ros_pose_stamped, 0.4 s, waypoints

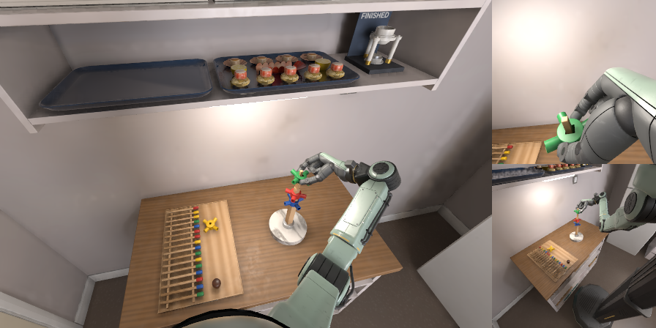R 620 -328 368, 17 75 -64, 98 -19 3, 22, tips 19 27 149, 20 82 150, 8 54 76, -14 51 68. Base. Head -11 43. Camera 111 -16 948, 72 -14 -68, -19 -98 0
pose: {position: {x: 0.6199, y: -0.3285, z: 0.3684}, orientation: {x: -0.695, y: -0.581, z: -0.336, w: 0.258}}
gripper: {position: 0.0219}
thumb: {thumb_x: 0.0194, thumb_y: 0.0269, thumb_z: 0.1486}
index: {index_x: 0.0200, index_y: 0.0820, index_z: 0.1495}
middle: {middle_x: 0.0082, middle_y: 0.0537, middle_z: 0.0761}
ring: {ring_x: -0.0135, ring_y: 0.0508, ring_z: 0.0678}
base: {forward: 0.0000, left: 0.0000, turn_left: 0.000}
head: {pan: -0.191, tilt: 0.752}

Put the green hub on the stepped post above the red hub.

pose: {position: {x: 0.6213, y: -0.3261, z: 0.3667}, orientation: {x: -0.702, y: -0.584, z: -0.321, w: 0.253}}
gripper: {position: 0.0065}
thumb: {thumb_x: 0.0196, thumb_y: 0.0362, thumb_z: 0.1464}
index: {index_x: 0.0210, index_y: 0.0736, index_z: 0.1476}
middle: {middle_x: 0.0082, middle_y: 0.0537, middle_z: 0.0760}
ring: {ring_x: -0.0135, ring_y: 0.0509, ring_z: 0.0677}
